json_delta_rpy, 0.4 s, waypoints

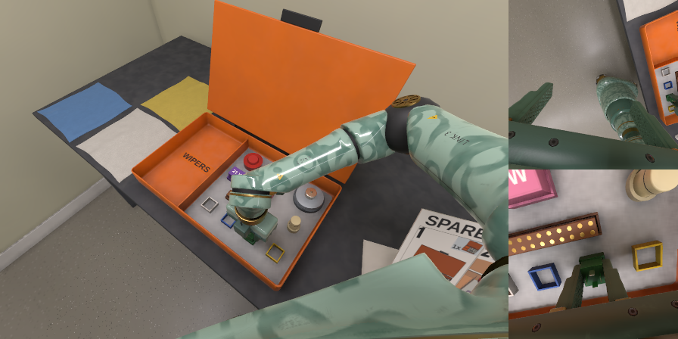R 333 -81 29, 0 0 -100, -81 -59 0, 27. L 438 364 401, 0 0 -100, 0 -100 0, 110. Base. Head -17 54. Camera 118 -21 619, 56 -17 -81, -29 -96 0

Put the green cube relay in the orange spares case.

{"right": {"position": {"x": -0.9, "y": -0.6, "z": -0.4}, "rotation": {"roll": 0.0, "pitch": -0.1, "yaw": 0.0}, "grip": 0.37}, "left": {"position": {"x": -0.2, "y": -0.2, "z": 0.4}}, "base": {"forward": -0.1, "left": 0.0, "turn_left": 0.0}, "head": {"pan": 0.1, "tilt": 0.0}}
